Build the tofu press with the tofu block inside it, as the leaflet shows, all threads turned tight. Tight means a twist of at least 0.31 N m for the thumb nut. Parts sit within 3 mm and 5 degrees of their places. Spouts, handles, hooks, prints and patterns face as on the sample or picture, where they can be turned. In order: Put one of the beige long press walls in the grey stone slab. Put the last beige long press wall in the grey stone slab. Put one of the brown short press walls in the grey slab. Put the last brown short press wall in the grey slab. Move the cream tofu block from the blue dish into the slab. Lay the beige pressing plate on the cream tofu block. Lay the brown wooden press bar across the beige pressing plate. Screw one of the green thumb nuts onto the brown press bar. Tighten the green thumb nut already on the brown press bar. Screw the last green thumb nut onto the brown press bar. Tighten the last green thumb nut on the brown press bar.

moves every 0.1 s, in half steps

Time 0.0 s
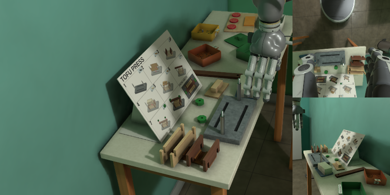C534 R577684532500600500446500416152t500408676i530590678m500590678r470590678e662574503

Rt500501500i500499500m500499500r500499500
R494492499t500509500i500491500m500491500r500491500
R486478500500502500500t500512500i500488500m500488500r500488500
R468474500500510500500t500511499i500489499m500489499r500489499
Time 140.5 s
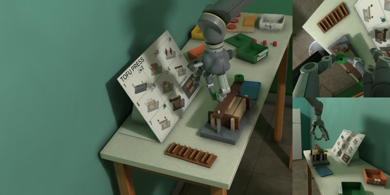C534 R539708552500600500460500592030t500472676i530595676m500525677r470599675e609577523

R505530472498492501500
R504524488
R501516497
R500510500
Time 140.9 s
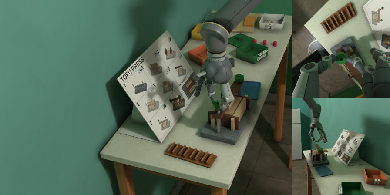C534 R539714549500600500457500590030t500472676i530595676m500525677r470599675e607578522

R500506500
hold
hold
hold
hold
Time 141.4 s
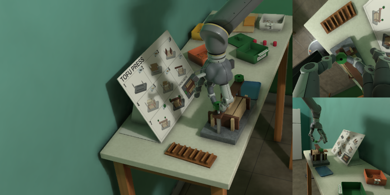C534 R539714548500600500457500590030t500472676i530595676m500525677r470599675e607578523

R500500500498500501500
R501502502
R501506502
R500508500
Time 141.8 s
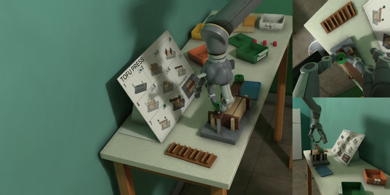C534 R539715549499600499457501590030t500472676i530595676m500525677r470599675e607578523

R499508498
R500508500
R500510500
R500510500
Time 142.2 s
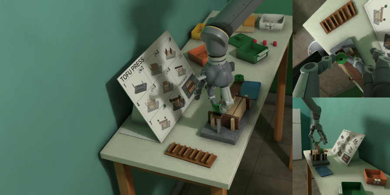C534 R539717549499600499457501590030t500472676i530595676m500525677r470599675e605579523

R500510500
R502506499501500502500
R500500500500500500500
R500500500
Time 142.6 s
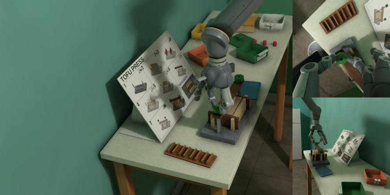C534 R539718549499600499457501590030t500472675i530595676m500525678r470599675e605579524

R500500500500500500500
hold
hold
hold
R500500500500506500500
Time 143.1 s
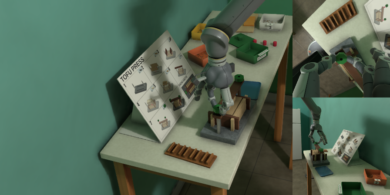C534 R539718549499600499457500590030t500472676i530595676m500525678r470599675e605579524

R500500500500540500500t500512496m500481494r500499500
R500500500500576500500
R501500502500592500500t500513496r500499500
R501500502499594498500r500497501
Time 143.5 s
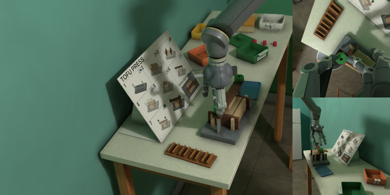C534 R539718549499600500504501600030t500473675i530595676m500525678r470598675e604579521

R501500502497594499500
R503500501500594500500
R503500501500594500500
R503502501499594498500
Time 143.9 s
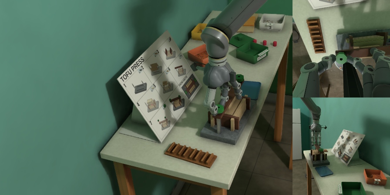C534 R539718549499600499562501579030t500472676i530595676m500525678r470596676e603580516

R503502501499594498500
R503500501499594498500
R503500501500594500500
R502502499500594500500
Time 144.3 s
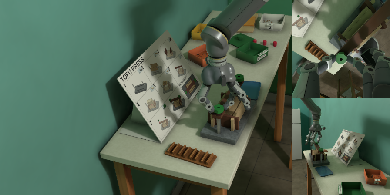C534 R540718549499600499600501509030t500472676i530595676m500525678r470595676e601581511

R503500498499594498500
R503500498499588498500
R502502499500554500500
hold
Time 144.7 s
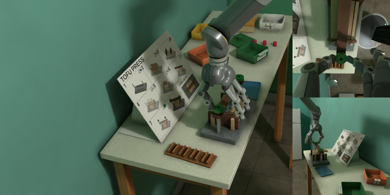C534 R540718549499600499588501453030t500472676i530595676m500525678r470595676e599582506

hold
R502500499
Rt500510497m500486496
Rt500503499m500495499
R502500499501498497500t500499500m500501500
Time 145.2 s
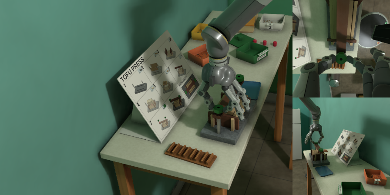C534 R540718549499600499587501451030t500472676i530595676m500525678r470595676e599582506

Rt500498500m500502500
R500502500502490499500t500498500m500504500
R502502499500456500500t500497500m500504500
R500500500500418500500t500492500i500514493m500508500r500514492
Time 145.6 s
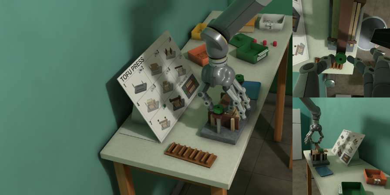C534 R540718549500600500591500458036t500469676i530595676m500528678r470595676e599582506

R500500500500400500500t500491500i500520489r500520489
R500500500500396500500t500494500i500520488r500520488
R500500500500394500500t500498500i500515489m500502500r500515489
R498498501498394501500t500501500i500510492r500510492
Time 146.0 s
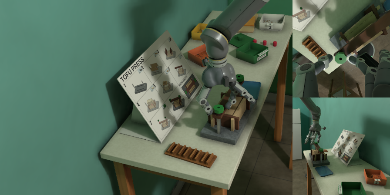C534 R540719548500600500595500532051t500461676i530615665m500535678r470616665e601580513

R500500500498396501500i500507494r500507494
R501500502500396500500
R500500500500396500500i500502498
R500500500500396500500r500503497
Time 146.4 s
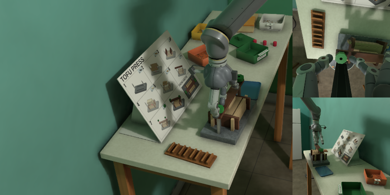C534 R540719548500600500533500594050t500462676i530624658m500535678r470622660e603580518

R501500502500396500500
R500500500500396500500
R500500500500394500500
R500500500500394500500
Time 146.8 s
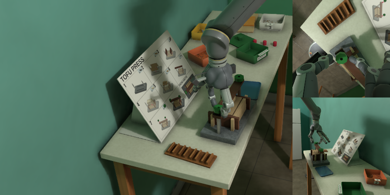C534 R540719549500600500454499589050t500462676i530624657m500535678r470622659e605579523

R503500501499396498500
R503500501499396498500
R500502500500396500500
R500502500500396500500
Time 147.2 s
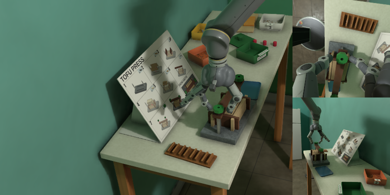C534 R540719549500600500404500529050t500462676i530624657m500535678r470622659e606579528

R500500500500394500500
R500500500500396500500
R500500500500396500500
R500500500499396498500
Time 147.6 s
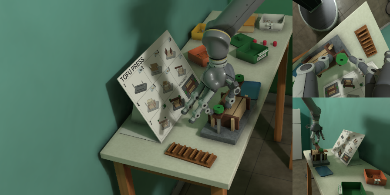C534 R540719548500600500413500450050t500462676i530624657m500535678r470622659e608579533

R501500502499396498500
R498500501500396500500
R500500500500396500500
R500500500500396500500
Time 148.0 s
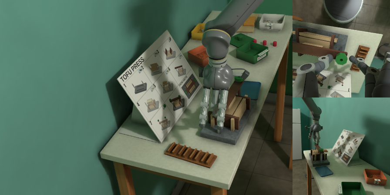C534 R540719549500600500476500403050t500462676i530624657m500535678r470622659e609580538

R500502500500394500500
R500502500500394500500
R500500500500396500500
R500500500500404500500
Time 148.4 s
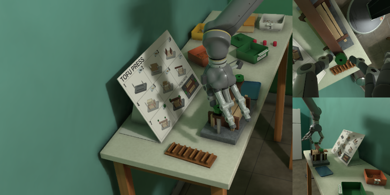C534 R540719549500600500545500411050t500462676i530624657m500535678r470622659e611581543

R500500500500440500500
hold
hold
hold
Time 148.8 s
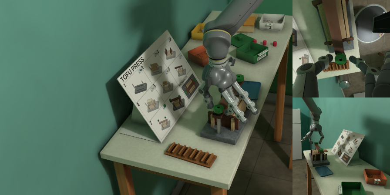C534 R540719548500600500574500433050t500462676i530624657m500535678r470622659e612582545

Rt500505500m500496500r500502498
R498500501497502499500t500512500m500488500
R497500499t500502500m500498500
R498500501500510500500t500506499i500497502m500491498r500501499
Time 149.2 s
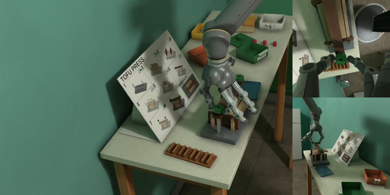C534 R539719549500600499573499432036t500469676i530624657m500528678r470621660e611582546

R500500500500546500500t500506500i500501500m500495500r500503497
R502500499500584500500t500505500m500501500
R499500498502602499500t500502499i500501499m500497499
R499500498502606499500t500507497i500495505m500488496r500501499
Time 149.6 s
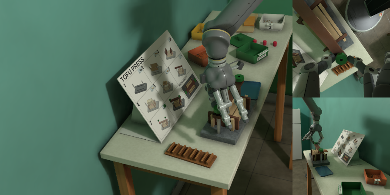C534 R540719549500600500538500407035t500470676i530625657m500529678r470620661e610581542

R500500500500608500500t500512496i500493506m500480494r500497503
R500500500500608500500t500513496i500492506m500480494r500494505
R500498500500608500500t500514496i500492506m500480494r500493506
R500498500500608500500i500492506r500493505
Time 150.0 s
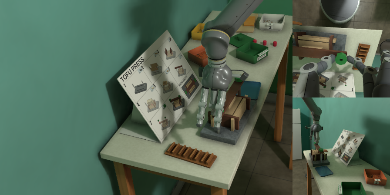C534 R539719548500600500448500414032t500471676i530616664m500526678r470615666e608580536

R500500500500608500500i500492505m500480493r500494504
R500500500500608500500i500492505r500494504
R500498500500608500500i500492505r500494504
R500500500500608500500i500492505r500495503
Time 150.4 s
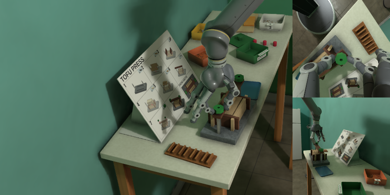C534 R539719549500600499404500471032t500471676i530607670m500526678r470608670e607580532

R500500500500608500500i500492505
R502498499499608498500
R502500499499608498500r500498501
R500500500502608499500
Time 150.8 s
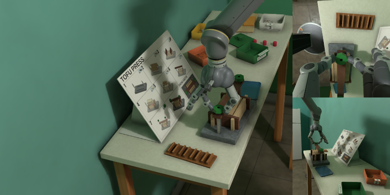C534 R539719549500600499419500559032t500471676i530599675m500526678r470604673e605580527

R502498499502608499500t500513496r500497501
R502500499500608500500
R502500499500608500500r500497501
R502498499499608498500r500496502
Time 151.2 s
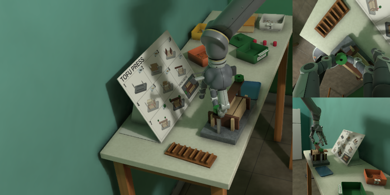C534 R539719549500600500489500599032t500471676i530598675m500526678r470600674e603580522

R502500499499608498500r500495502
R502500499500608500500
R502498499500608500500
R502500499500606500500
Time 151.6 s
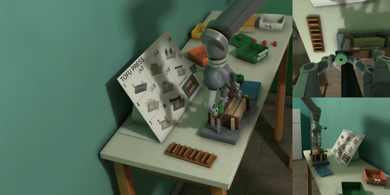C534 R539719549500600499566500575032t500471676i530598675m500526678r470595676e601580516

R500500500500606500500
R501498497500608500500
R499498498500608500500
R500500500500608500500
